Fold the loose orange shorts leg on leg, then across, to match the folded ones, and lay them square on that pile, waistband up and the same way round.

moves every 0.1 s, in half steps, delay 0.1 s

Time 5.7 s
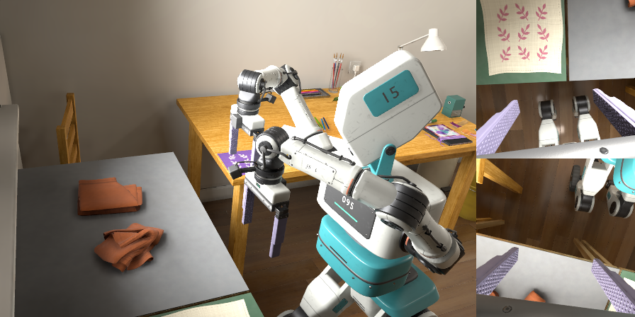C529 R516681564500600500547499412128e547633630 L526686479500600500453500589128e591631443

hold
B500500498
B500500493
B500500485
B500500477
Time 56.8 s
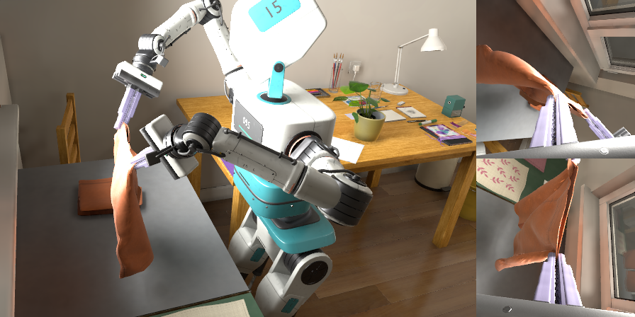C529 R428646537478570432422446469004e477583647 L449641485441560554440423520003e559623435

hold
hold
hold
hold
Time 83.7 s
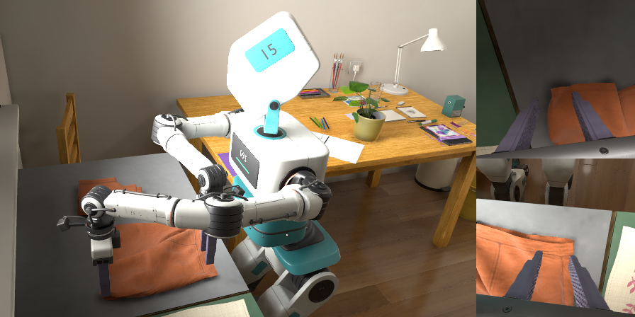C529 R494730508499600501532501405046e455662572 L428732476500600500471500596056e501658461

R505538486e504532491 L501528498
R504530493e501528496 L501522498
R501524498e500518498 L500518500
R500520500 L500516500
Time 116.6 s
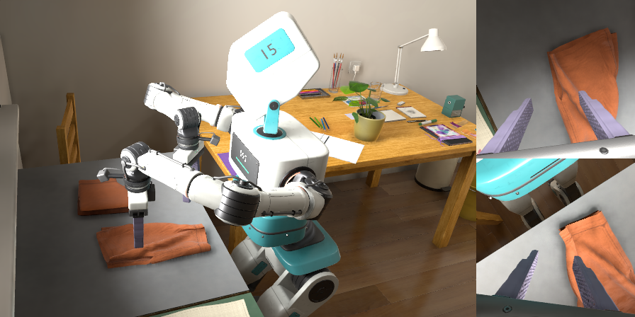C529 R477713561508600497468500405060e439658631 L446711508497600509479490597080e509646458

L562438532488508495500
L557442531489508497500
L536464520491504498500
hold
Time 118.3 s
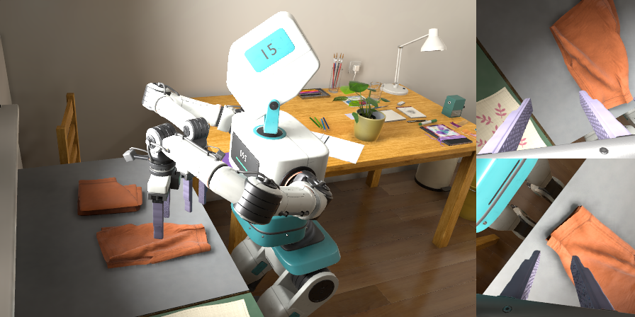C529 R482719553502600496434499425053e440654618 L462699498500600500508500600082e521640450

R513518478499530504500 L509504452500518500500
R511516479500530502496 L509504452500518500500
R513516476500532502500 L511504452500518500500
R513516476499532504500 L509504452498518500495
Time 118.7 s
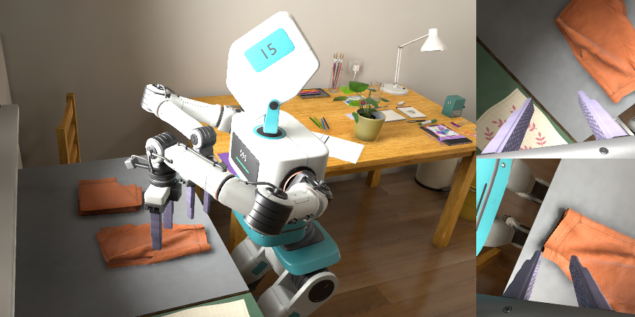C529 R484723549499600496420497440049e440653612 L464700489500600501520499598077e526642447

R513518478499532504500 L509504454498520500500
R513518478501532504496e509488463 L509504454500520500500
R513518478501532504500e513488460 L509504452500518500500
R510514483499524502500 L507504463500514500500
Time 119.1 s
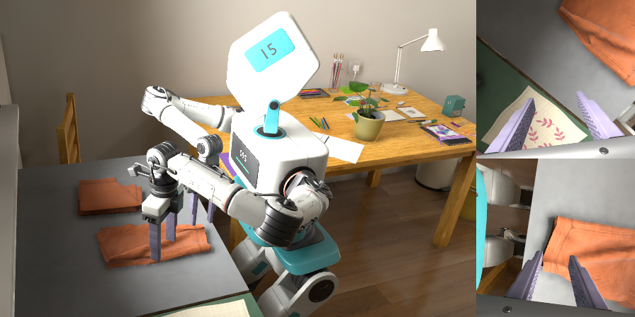C529 R487727544495600497408494461045e442651604 L466700479500600500534500594072e531646442

R504506493 L504502483
R500500498500502500500 L501500498498502499497
hold
L500500500500498500500
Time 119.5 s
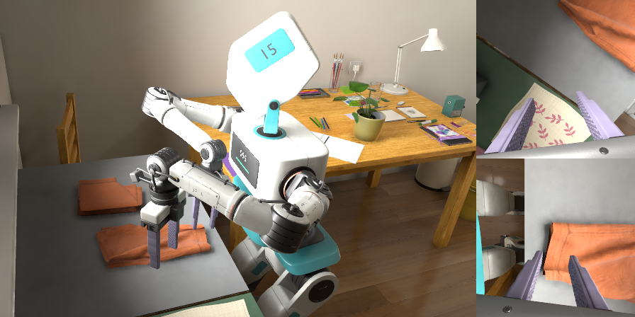C529 R488728542493600498404493472045e444650600 L467701474500600500540500592072e533647441

hold
hold
hold
R502516500499502504500
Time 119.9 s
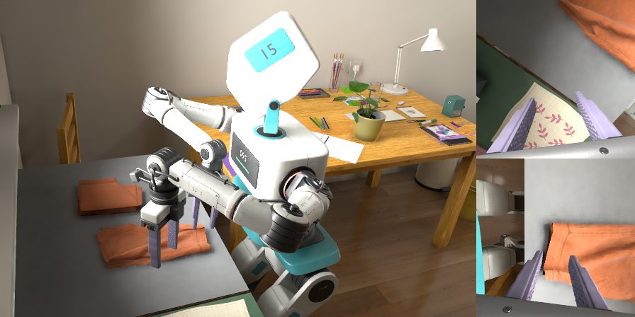C529 R488728542493600498404493472045e444650600 L467701474500600500540500592069e533647441

R501534498498504507497
R503540497498504509500
R503540497498504507500
R502534500497502505500
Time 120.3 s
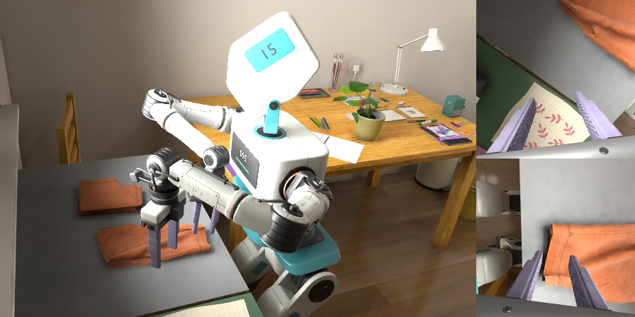C529 R489734542489599497404489474045e444652596 L467701474500600500539500592069e533647441

R500526500
R500522500
R500520500
R500512500
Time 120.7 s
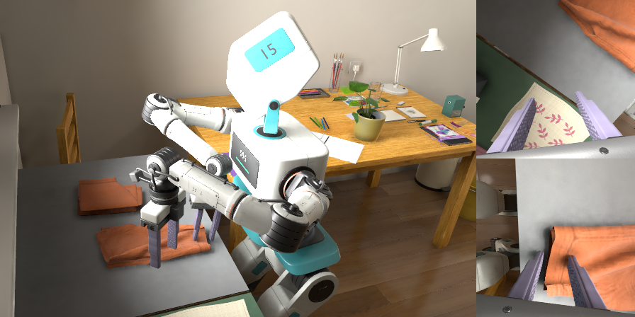C529 R489741541487599496404486475043e444655594 L467701474500600500539500592069e533647441

R500504500500500500494
R498506499
R493506498500500500487
R491506498
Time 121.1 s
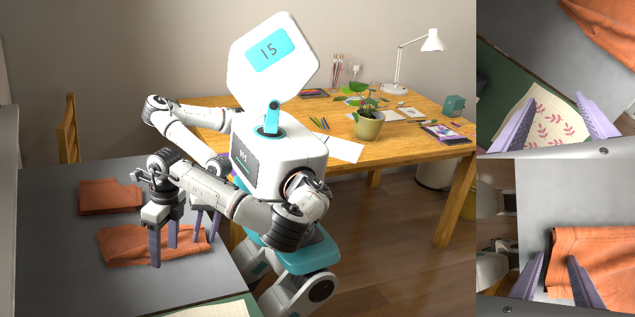C529 R489741541487599496404486475043e444655594 L467701474500600500539500592069e533647441

R489506497499502502485
R491504498
R491506498500500500490
R489506499500500500490
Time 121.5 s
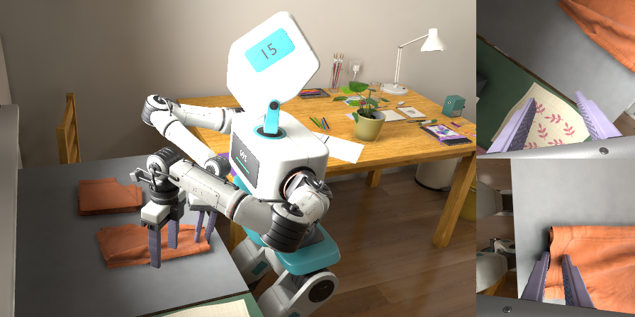C529 R488742541487599496404486475023e444655594 L467701474500600500539500592069e533647441

R491504498500500500493
R489504499
R489506499502500500495
R489506499
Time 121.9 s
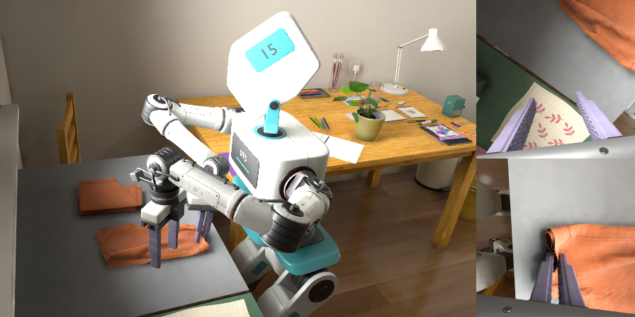C529 R486741541487599496404486475009e444655595 L467701474500600500539500592069e533647441

R487508499
hold
hold
hold
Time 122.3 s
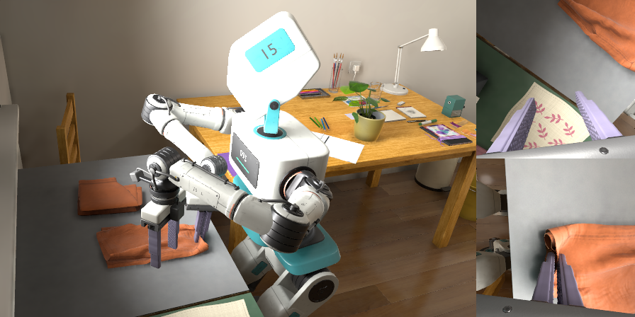C529 R485741540487599496404487475006e443655596 L467701474500600500539500592069e533647441

R490486500499500504500
R487464497
R486452495499498504500
R484444494499496504500
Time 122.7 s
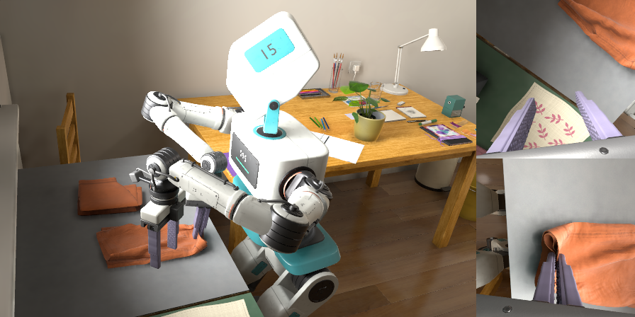C529 R484736540485599496404485475004e444653597 L467701474500600500539500592069e533647441

R477440491500496506500
R468438487499496504500
R461438483499496504500
R454440482
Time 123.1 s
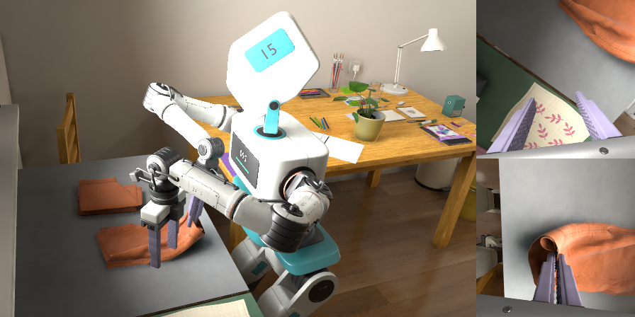C529 R478723538482598494406481472004e445647600 L467701474500600500539500592069e533647441

R450444480500496502500
R445450479500494500500
R441458480501494498500e499492515
R441464478501496496500e499496511
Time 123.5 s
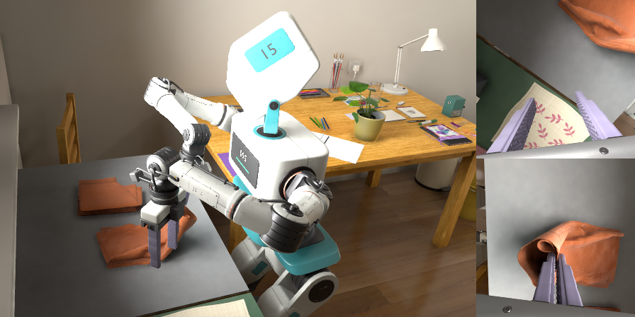C529 R467711533482598494407481468004e445644604 L467701474500600500539500592069e533647441

R438472476500496494500e497504505
R438480474498496492500
R436488475498496492500
R436494475498494492500
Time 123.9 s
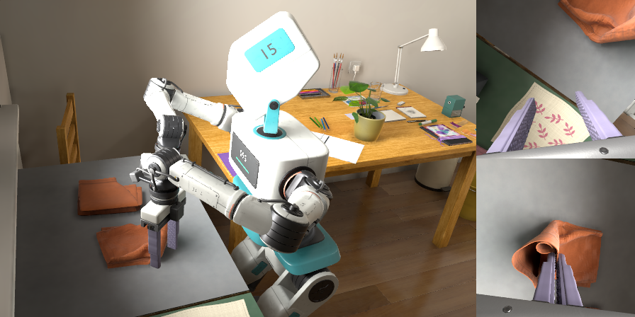C529 R454705528489599494407487466004e444644605 L467701474500600500539500592069e533647441

R436502475498494492500
R436510475498496492500
R436516475499496494500
R440518476497496495500
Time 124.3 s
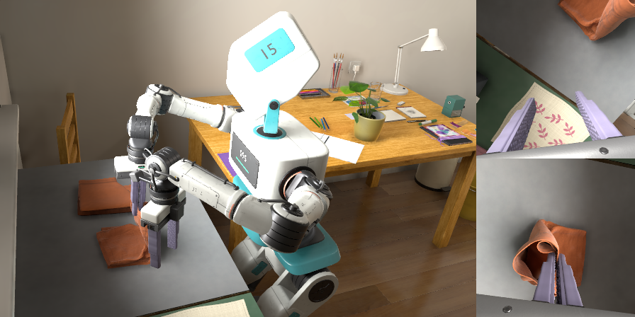C529 R438707522497600493408494462004e443650601 L467701474500600500539500592069e533647441

R464512486497496497500
R486504495
hold
hold
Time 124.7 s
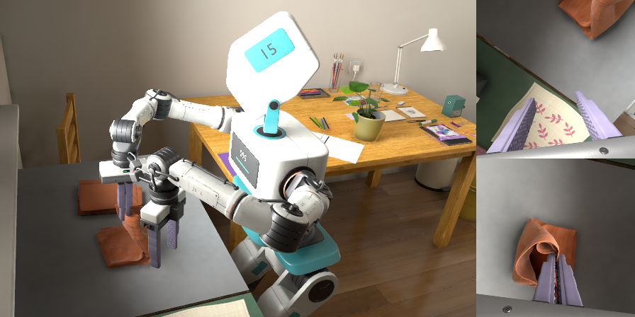C529 R433708520498600491408495460004e443652600 L467701474500600500539500592069e533647441

hold
hold
hold
hold
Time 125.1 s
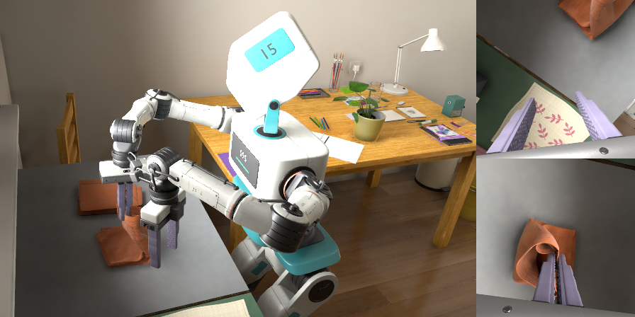C529 R433708520498600491408495460004e443652600 L467701474500600500539500592069e533647441

hold
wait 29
R477522491498498500500
R452544483498496499500
R442556482497496497500
